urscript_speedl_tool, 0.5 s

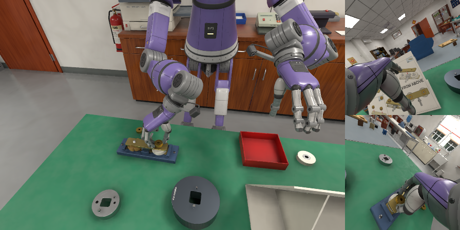R -71 473 419, -1 100 0, -97 -1 -23, 24, tips 15 27 124, 24 67 125, 7 64 125, -10 40 66. L 258 307 333, -8 90 -42, -2 42 91, 96, tips 15 12 123, 21 -106 124, 4 -106 125, -13 -107 122. Base. Camera 534, -3 65 76, 100 5 0

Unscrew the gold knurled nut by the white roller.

speedl(in_tool([0.002, 0.000, 0.001, 0.01, 0.01, -0.92]), a=5) # right
rq_move(198) # right
set_thumb([0.001, -0.001, 0.001]) # right
set_index([0.000, -0.001, 0.001]) # right
set_middle([-0.001, -0.004, 0.000]) # right
set_ring([0.000, 0.000, 0.000]) # right
speedl(in_tool([0.000, 0.000, 0.000, 0.00, 0.00, 0.00]), a=5) # left
rq_move(0) # left
set_thumb([0.000, 0.000, 0.000]) # left
set_index([0.000, 0.000, 0.000]) # left
set_middle([0.000, 0.000, 0.000]) # left
set_ring([0.000, 0.000, 0.000]) # left
set_base([0.000, 0.000, 0.000])
